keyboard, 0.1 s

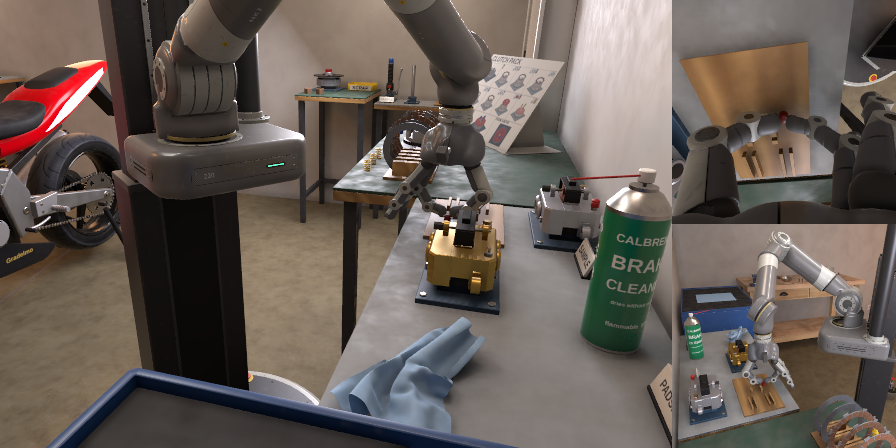R 215 335 925, 1 100 0, -90 1 44, 5, tips 0 -16 158, 30 103 173, 0 12 160, -30 103 173. Base. Camera 357, 0 36 93, 100 -1 0

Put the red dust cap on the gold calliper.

> x5 index 0 -1 0
